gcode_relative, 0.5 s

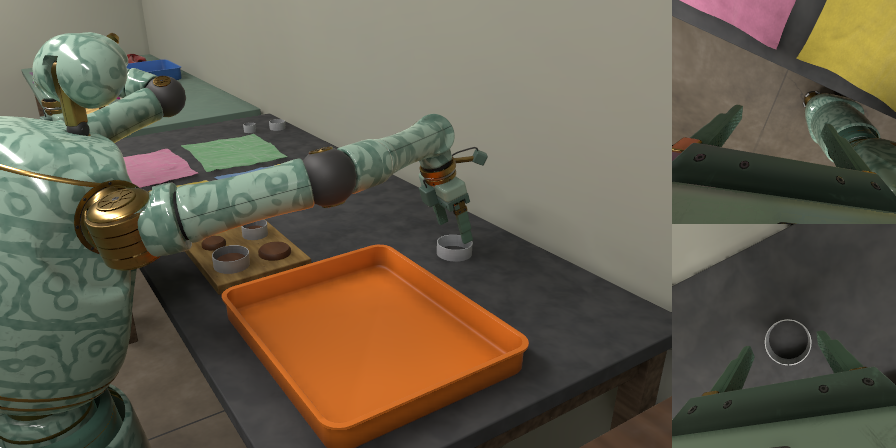R 766 -358 59, 28 -9 -96, -33 -94 0, 88. L 276 468 133, 0 0 -100, 0 -100 0, 110. Base. Camera -148 -1113 606, 57 71 -41, 77 -64 -4

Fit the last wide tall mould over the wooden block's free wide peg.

T1 G91 G1 X-0.2 Y-2.3 Z-13.5
